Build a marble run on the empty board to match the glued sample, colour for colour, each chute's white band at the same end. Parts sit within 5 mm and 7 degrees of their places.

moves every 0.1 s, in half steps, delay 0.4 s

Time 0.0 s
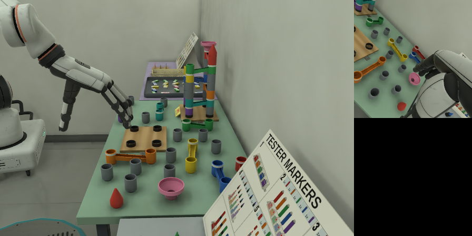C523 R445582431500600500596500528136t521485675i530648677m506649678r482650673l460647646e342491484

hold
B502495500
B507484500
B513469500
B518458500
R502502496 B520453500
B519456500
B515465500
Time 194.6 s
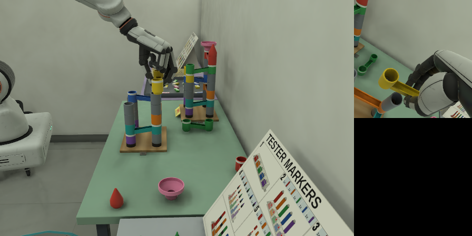C523 R482572501505600500600495500017t521548677i534586678m509587677r486560579l469559572e356474460

R451540533
R470544521
R485538509
R494526501502500502500
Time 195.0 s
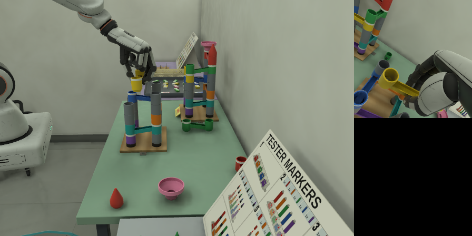C523 R463575515505600500600495501017t521548677i534585679m508587677r486561580l469559572e349475453

hold
R500502498
hold
hold
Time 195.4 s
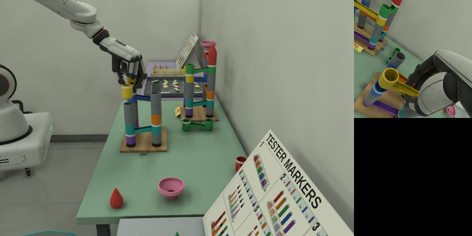C523 R455584520504600500600496501017t521548677i534585679m508587677r486561580l469559572e351474453

hold
hold
R502500498
hold
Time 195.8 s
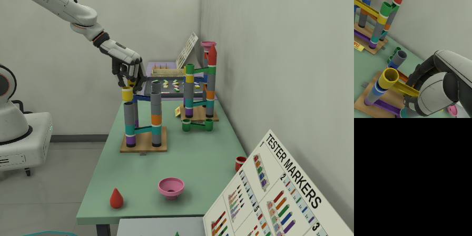C523 R455585520504600501600496500017t521548677i534585679m508587677r486561580l469559572e352474453

hold
R500498498
hold
R500500498
R500504498504498500500
R500510498506494503500
R500510498
R502508498t502515496i498489496m500495499
R500508498
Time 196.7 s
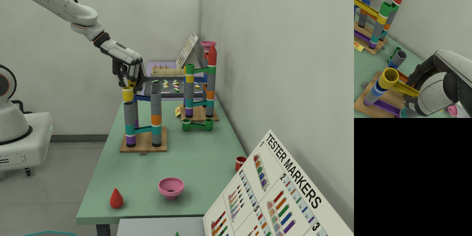C523 R456585520504600501600496501017t522548677i534585679m508587677r486561580l469559572e352474454

R500508498
R498510498
R498510498
R500508498
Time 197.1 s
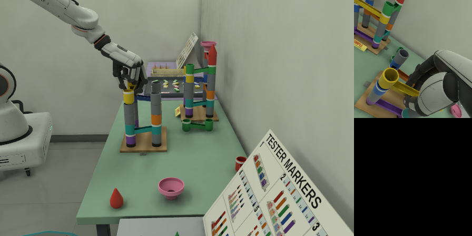C523 R456587520502600503600497503017t521548677i534585679m508587678r486561580l469559572e352474454

R500510498
R498510498
hold
hold
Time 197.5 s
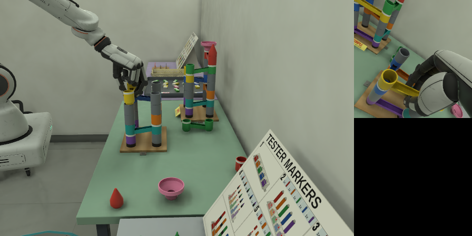C523 R456589520503600503600497503017t521547677i534584678m508586678r486561580l469559572e353474455

R498500496
R498492496
R498486498
R500482500
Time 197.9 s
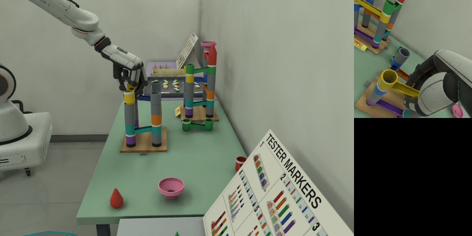C523 R456589521503600503600497503017t521547677i534584678m508586678r486561580l469559572e353474455

R500486498
R500492498
hold
hold
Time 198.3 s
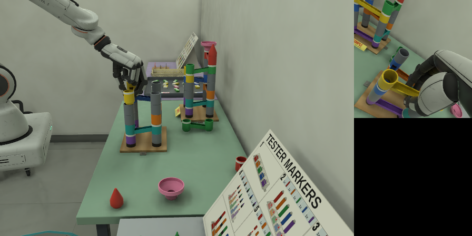C523 R456587520503600503600497503017t521547677i534584678m508587678r486561580l469559572e351474454

hold
R502504498504504504500
R504508498505506507500
R502508498504504504500
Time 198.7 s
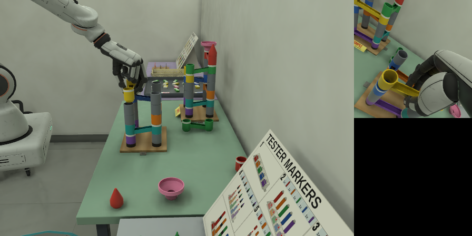C523 R456586520503600503600497503017t521547677i534584678m508587678r486561580l469559572e351474453

R500508498
R498508498
R498508498
R500508500
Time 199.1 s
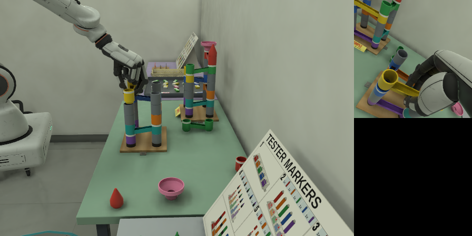C523 R456587520499600506600500500017t521547677i534584678m508587678r486561580l469559572e352474455

R500510500
R500510498
R498510498
R498510498t504516496m500495498
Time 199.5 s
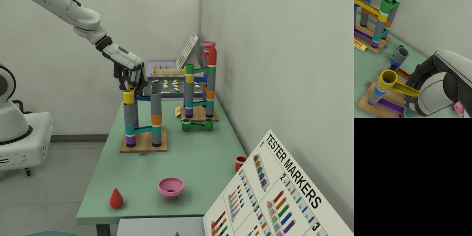C523 R456589520500600506600500500017t521547677i534584678m508586678r486561580l469559572e353474456

hold
R498510496
hold
R498508496
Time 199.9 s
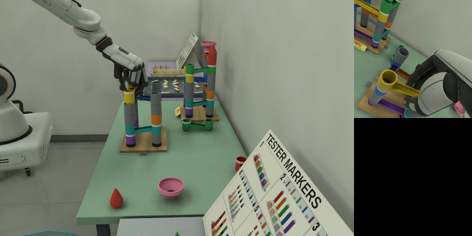C523 R456589521500600506600500500017t520547677i533584678m509586678r486561580l469559572e353474456

R498500498
R498492498
R500486498
R500482498
R500486498
R500492498
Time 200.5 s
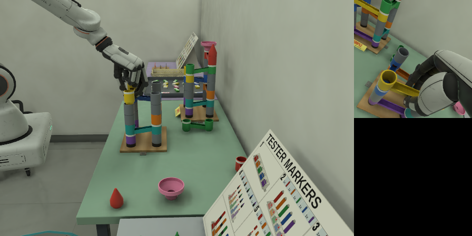C523 R456589521500600506600500500017t521547677i533584678m509586678r486561580l469559572e353474455

hold
hold
hold
R500504498504500502500
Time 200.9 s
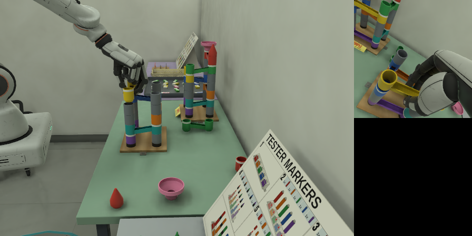C523 R456586520500600506600500500017t521547677i533584678m509586678r486561580l469559572e352474454

R500508496508502503500
R499508494508502501500
R498506496
R500506498
R500508500
